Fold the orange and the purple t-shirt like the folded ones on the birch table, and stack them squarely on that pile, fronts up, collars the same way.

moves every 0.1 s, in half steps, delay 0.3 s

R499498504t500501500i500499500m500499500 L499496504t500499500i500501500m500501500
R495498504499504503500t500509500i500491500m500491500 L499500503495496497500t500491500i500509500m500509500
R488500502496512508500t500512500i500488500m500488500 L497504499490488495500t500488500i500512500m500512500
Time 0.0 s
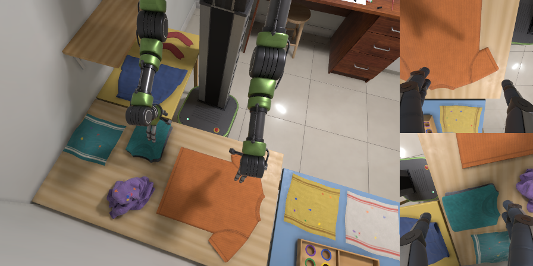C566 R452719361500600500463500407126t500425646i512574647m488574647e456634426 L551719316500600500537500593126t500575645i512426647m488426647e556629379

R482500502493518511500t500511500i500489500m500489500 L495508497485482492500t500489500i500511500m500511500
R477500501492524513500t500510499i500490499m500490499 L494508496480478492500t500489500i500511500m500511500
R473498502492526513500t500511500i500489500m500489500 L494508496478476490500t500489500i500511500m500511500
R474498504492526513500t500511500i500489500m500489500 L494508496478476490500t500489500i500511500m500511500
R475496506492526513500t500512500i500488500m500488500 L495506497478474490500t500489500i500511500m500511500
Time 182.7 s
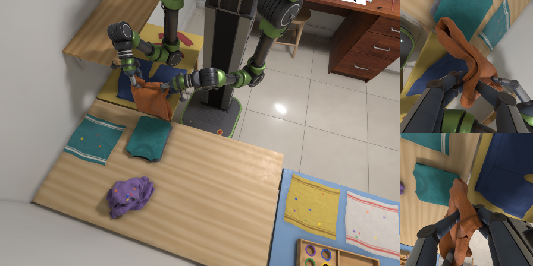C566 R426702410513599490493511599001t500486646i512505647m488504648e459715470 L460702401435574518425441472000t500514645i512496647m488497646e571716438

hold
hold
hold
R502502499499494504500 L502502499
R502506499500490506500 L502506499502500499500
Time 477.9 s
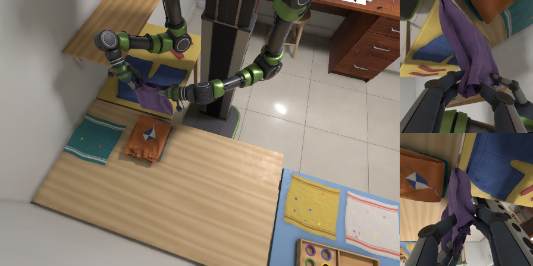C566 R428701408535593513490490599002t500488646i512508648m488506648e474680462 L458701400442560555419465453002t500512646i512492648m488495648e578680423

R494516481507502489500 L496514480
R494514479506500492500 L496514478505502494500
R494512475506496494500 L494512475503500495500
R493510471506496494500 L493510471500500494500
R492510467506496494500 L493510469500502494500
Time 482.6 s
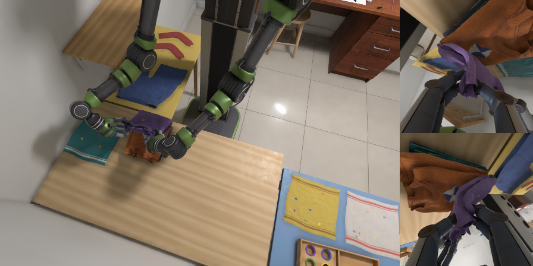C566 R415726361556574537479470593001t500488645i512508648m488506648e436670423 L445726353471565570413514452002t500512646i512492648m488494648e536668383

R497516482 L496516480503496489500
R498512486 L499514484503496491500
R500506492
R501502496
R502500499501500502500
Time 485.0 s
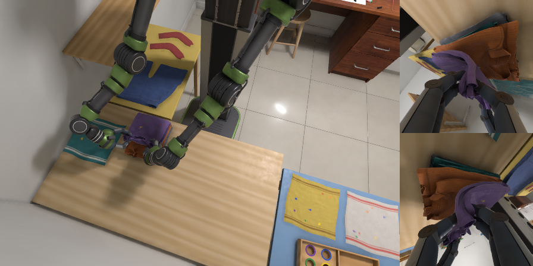C566 R413735352557573539479467592001t500488645i512508648m488506648e429661411 L443736344475566571423531444002t500512646i512492648m488494648e525656371

R501516491 L501516491492494500500
R502516493 L503516495491494499500
R501512496499500502500 L503512497494494500500
R501510498499500502500 L502508499
L502504499496498501500
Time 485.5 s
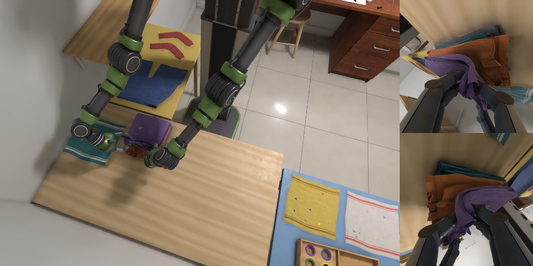C566 R412740349557573538480467592001t500488645i512508648m488506648e426656406 L442740341474569567427532439002t500512646i512492648m488494648e522653369

hold
hold
hold
hold
L505496503
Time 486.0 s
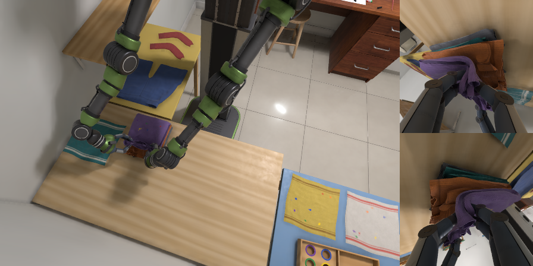C566 R412742348556574538480468593001t500488645i512508648m488506648e424652403 L442742340472571565429530437002t500512646i512492648m488494648e522654369

hold
hold
R504494505
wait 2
R505496503
hold
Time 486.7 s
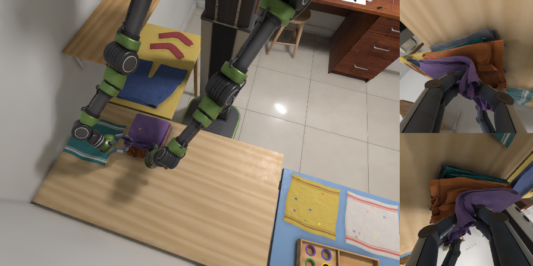C566 R412742348556574538480468593001t500488645i512508648m488506648e424653404 L442742340472571565428530437002t500512646i512492648m488494648e522654370

hold
hold
hold
hold
hold
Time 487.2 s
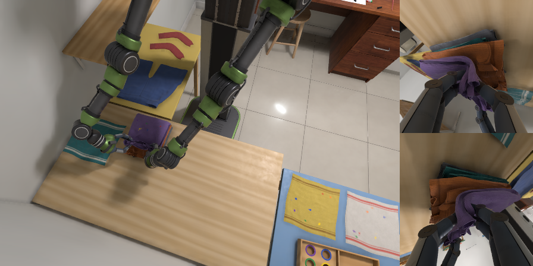C566 R412742349556574538480468593001t500488645i512508648m488506648e424653404 L442742340472571565428530437002t500512646i512492648m488494648e522654370

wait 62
R504492507 L505492509501502502500
R506486513 L507486515501504504500
R508480520 L508478520504506507500
R510474526498500499500 L512474526505510509500
R511470530 L513468528503512511500
R512466532 L512466532503514511500
R512462534 L513464536504514513500
R514460538 L514462538504516513500
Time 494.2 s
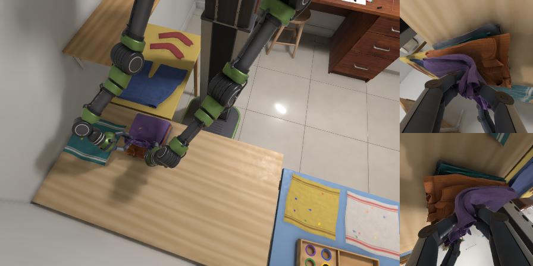C566 R413740351556574537480468593001t500488645i512508648m488506648e428659409 L442740343472569567426528440002t500512646i512492648m488494648e526658373

R512458540500498500500 L515458542501514516500
R515456543499498502500t500513494i500487494m500487494 L515456543497510518500
R514452546t500516493i500486493m500485493 L515452548493508519500
R516450547499498504500t500513494i500487494m500487494 L515450548489506520500
R515448548499498504500t500515493i500486493m500485493 L516448547490506522500
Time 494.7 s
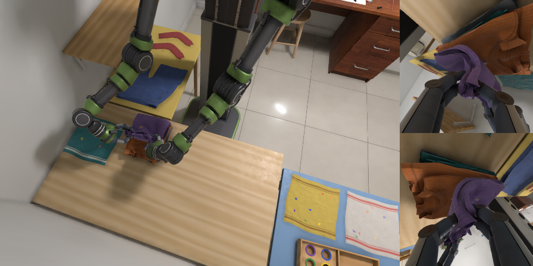C566 R415732358556574537480469593001t500488645i512508648m488506648e434668419 L445732350473565571417522448002t500512646i512492648m488494648e532665379

R517448549497498505500t500517492i500484492m500484492 L517448549488506522500
R516448552497498505500t500519490i500482491m500482491 L518448551491508524500
R516448554497498505500t500521489i500481490m500481490 L516448554488508522500
R516448554493500504500t500522489i500480490m500480490 L516448554490504522500
R517448555489504503500 L517446555487502521500
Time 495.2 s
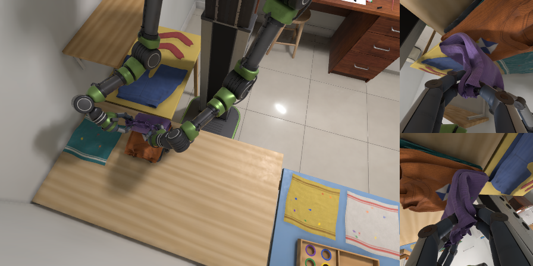C566 R417722368553577536480470593001t500489645i512507648m488506648e441674429 L447722360467566567413506451002t500512646i512492648m488495648e542674391

R517448555486506502500 L519448555489500520500
R517448557485508500500 L519448555489498518500
R517452555485508500500 L519452555489498518500
R517456555485508500500 L517456555491498517500
R517464555486506502500 L517462555491498517500
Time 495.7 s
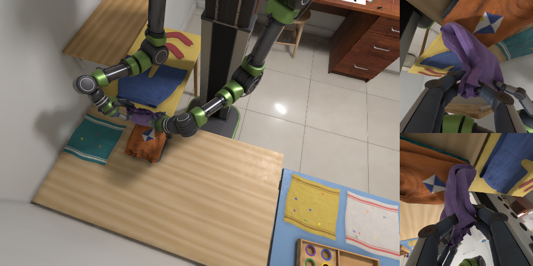C566 R420711379551581530482476595001t500489645i512507647m488506648e449678440 L450711371458566562412487454002t500512646i512492648m488495648e553679403

R517470555487506504500t500520490i500482491m500482491 L516468554492498515500
R516476554488504510500t500514494i500487494m500486494 L518476553494498514500
R516478554491504511500t500510496i500490495m500489495 L518480551497500511500
R515482550491504513500 L515484550499498511500
R515486548493504512500 L514486546499498509500
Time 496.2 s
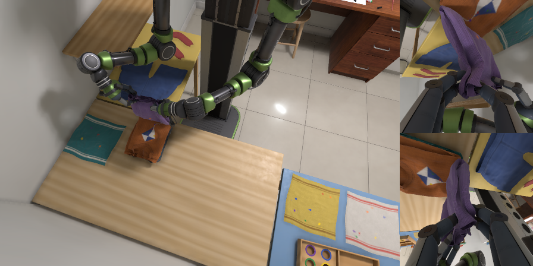C566 R423703390551584518488486598001t500489645i512507647m488506647e456680449 L453702382449565556415473454002t500512646i512492648m488495648e563681413

R515488543495504512500 L513490544498498507500
R514490540495504512500 L514490540498500507500
R512492534497502509500 L510492534500500506500
R509496529496502507500 L511496528500500506500
R506496519
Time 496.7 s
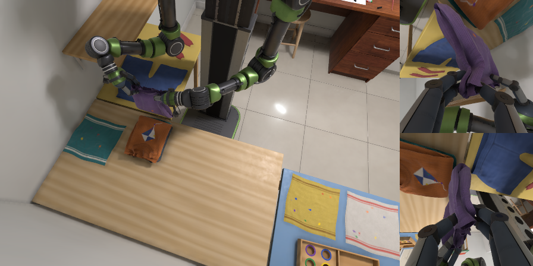C566 R426699401544589511492492599001t500488645i512508647m488506648e466681457 L456699392444563554418466454002t500512646i512492648m488495648e572681419

L505498509
hold
hold
hold
hold
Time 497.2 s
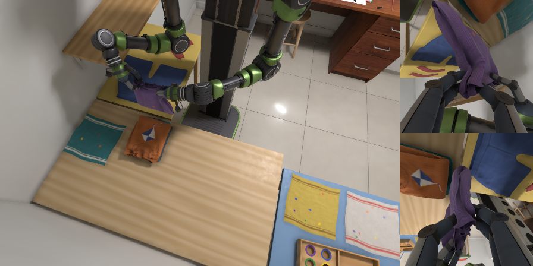C566 R428698406540592508494494600001t500488645i512508647m488506647e472681460 L458698397442561554419463454002t500512646i512492648m488495648e576680422

R501500502
R500502500
hold
hold
hold
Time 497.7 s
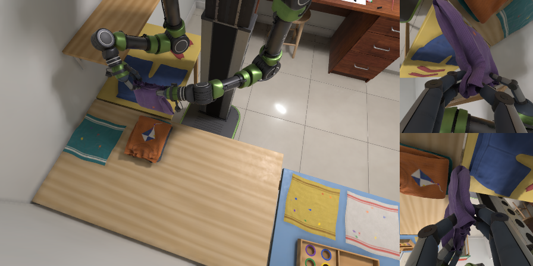C566 R428698406540591508494494600001t500488645i512508647m488506647e472681460 L457698397442561554419463454002t500512646i512492648m488495648e576680422

hold
hold
hold
hold
R501504502502500499500 L502504499501500498500
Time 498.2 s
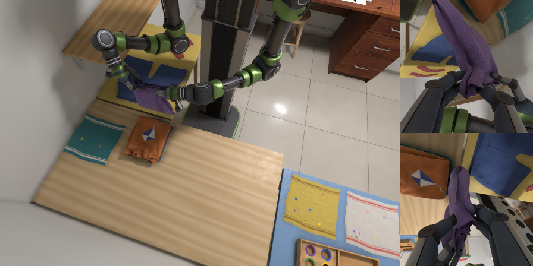C566 R427699406540591508494494600001t500488645i512508647m488506647e471681460 L457698397442561554419463454002t500512646i512492648m488495648e576680422

R500508500503500497500 L502508499
R499512496503500495500 L501514496503500497500
R498514494504500493500 L501516496503500497500
R498516492504498493500 L498518492505500496500
R497518490506498492500 L500520492505500494500
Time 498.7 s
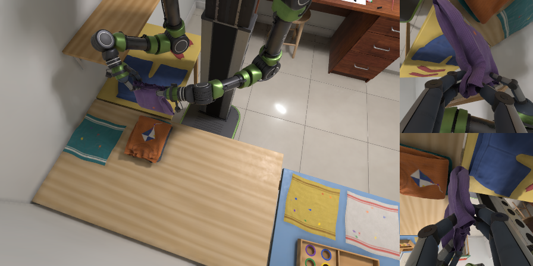C566 R427699406540591509494493600001t500488645i512508647m488506647e471681460 L457699397442561554419464454002t500512646i512492648m488495648e576681422

R497518489506498492500 L499520490505502494500
R495518485508498491500 L498520486505502494500
R495516483508496493500 L497516482505502494500
R496516478510496497500 L496516478502500493500
R494514473508494500500 L494514475502500493500
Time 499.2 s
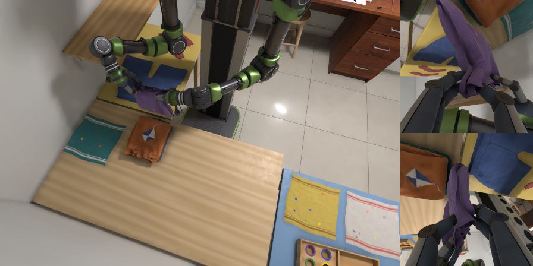C566 R427703404545588513492490599001t500488645i512508647m488506647e468681458 L457703395445561556418469453002t500512646i512492648m488495648e574681421

R495512468508494500500 L493512471502502493500
R491512465510492499500 L494512466502502493500
R493512464510492499500 L493512464502502493500
R491512463512492498500 L491512463502502493500
R491512463512494498500 L491512463504502493500
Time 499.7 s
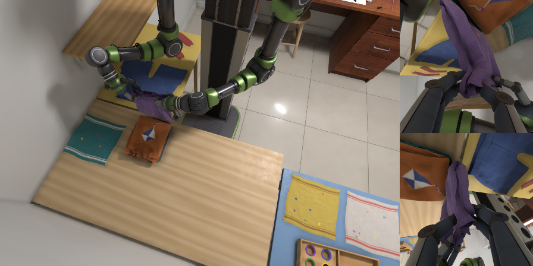C566 R425706399548586520488484598001t500488645i512508647m488506647e462681454 L455707391448562558416474453002t500512646i512492648m488495648e569681417

R490512461512494498500 L493512462503502491500
R492512461512494498500 L492510461503502491500
R492512461512494498500 L492510461503502491500
R492514461512494498500 L490512461503502491500
R490516461508496498500 L490516461505502490500
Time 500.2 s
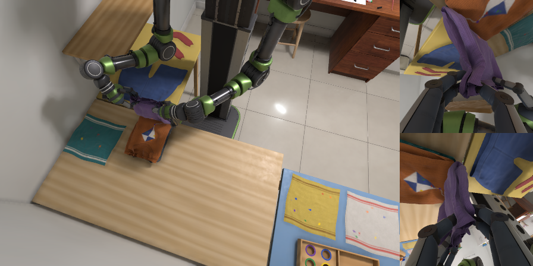C566 R423709391548582530483475595001t500488645i512508647m488506648e455680447 L453710382453564561414480454002t500512646i512492648m488495648e562681412

R490518461 L490518461505500490500
R491520463501500498500 L492520461505500490500
R493522462501502498500 L493522462505500488500
R493522462501502498500 L493522462505500488500
R493524464501502498500 L493524464505500488500
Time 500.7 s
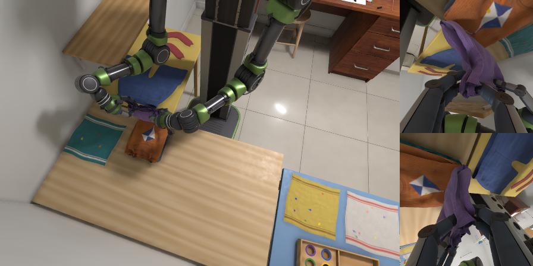C566 R421713382548579538479468592001t500488645i512508647m488506648e449678439 L451713374458565564412488454002t500512646i512492648m488495648e554679404

R491524465501502496500 L493524464505500488500
R492526467 L491526465507498488500
R490526467499502496500 L491526465507498488500
R492526467498502494500 L492526467507498488500
R492526467496504495500 L495526468505498488500
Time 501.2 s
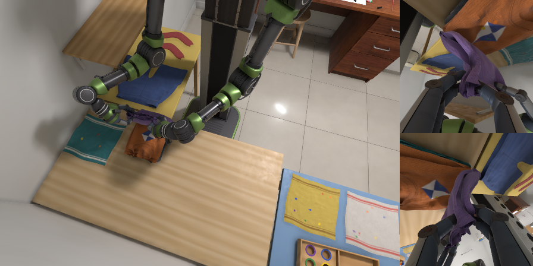C566 R419718374551577539479467592001t500488645i512508647m488506648e444675433 L449718366464565566411497454002t500512646i512492648m488495648e547676397

R493526469496504495500 L495526468505496488500
R494526473 L495528470504496486500
R494526473499502498500 L496528472506494486500
R494528475 L494528475506494486500
R495528476502500499500 L494526475505494488500
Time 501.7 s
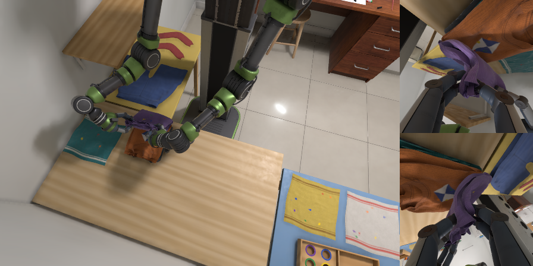C566 R416724367555575537479469593001t500488645i512508647m488506648e440672427 L447724359469565569412508453002t500512646i512492648m488495648e541672389

R496528478 L495526476505494488500
R496526478 L497526478505494488500
R496526480500500500500 L499526482504494486500
R497524482 L497526484502492487500
R498524486502500499500 L498524486500492487500
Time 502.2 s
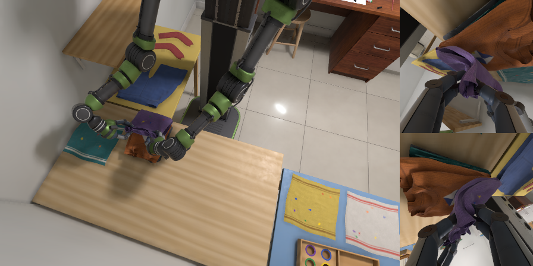C566 R415730361556574537479469593001t500488645i512508647m488506648e436669422 L445730353472565571416519450002t500512646i512492648m488495648e534667382

R498522488 L498524488501492489500
R499522490 L498520488499492490500
R499520490 L501520491499492490500
R501518491 L500516492500494492500
R500514494 L502516493500494492500
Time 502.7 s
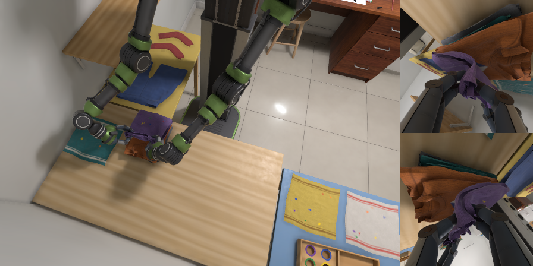C566 R414736357556573538479468592001t500488645i512508647m488506648e432665416 L444736349474565571420528446001t500512646i512493648m488495648e529662376

R501512496 L500514494500496492500
R501510496 L503510495500496494500
R501506498502500499500 L502506499
L504500501499498498500
hold
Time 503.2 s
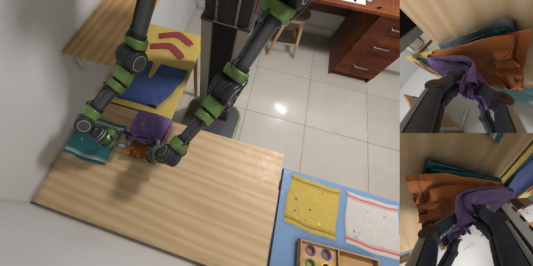C566 R413741355556573538479468592001t500488645i512508647m488506648e429662413 L444741347475567570425533442001t500512646i512493648m488495648e525658373

hold
hold
L502498501
hold
R502498501
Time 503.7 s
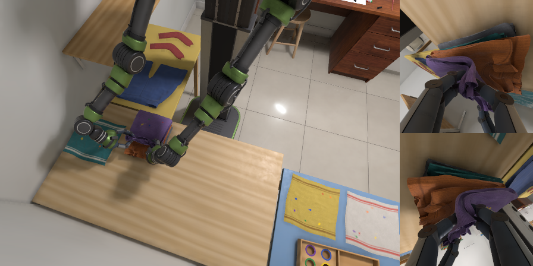C566 R413742355557573539479467592001t500488645i512508647m488506648e428660411 L444742346476567570427534441001t500512646i512493648m488495648e524657372

hold
hold
R502498501499500502500
R501498498 L504498499499500502500
R503500495496500501500 L501500498497500503500
R502502493496500501500 L501502496495500504500
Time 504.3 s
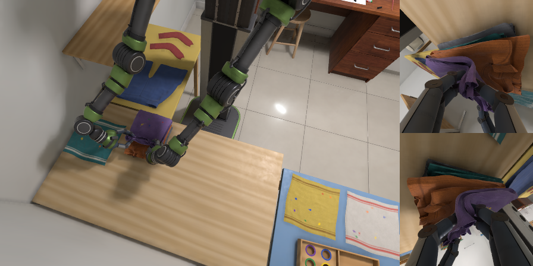C566 R413742355557573539479467592001t500488645i512508647m488506648e428660411 L444742346476567570427534441001t500512646i512493648m488495648e524657372

R502502493496500501500 L500502494495500504500
R502500493496500501500 L501500496495500504500
R503500495496500501500
R502498499 L502498499
R502498501 L502498501498500501500
